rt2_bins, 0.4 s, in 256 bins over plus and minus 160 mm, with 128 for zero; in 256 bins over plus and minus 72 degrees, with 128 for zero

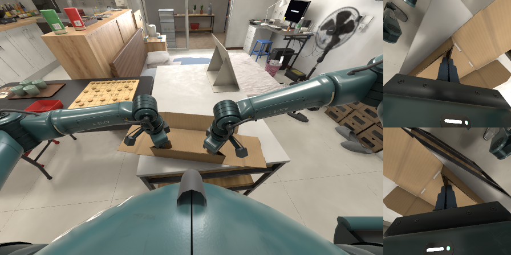R 377 -93 80, 13 -2 -99, -72 68 -11, 2. L 407 121 76, 13 -2 -99, 86 49 11, 2. Base. Head 0 48. Camera 107 0 507, 67 0 -74, 0 -100 0

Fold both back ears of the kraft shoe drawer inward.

0 134 121 129 131 128 101 194 136 134 130 125 129 154 194 128 128 128 128 128
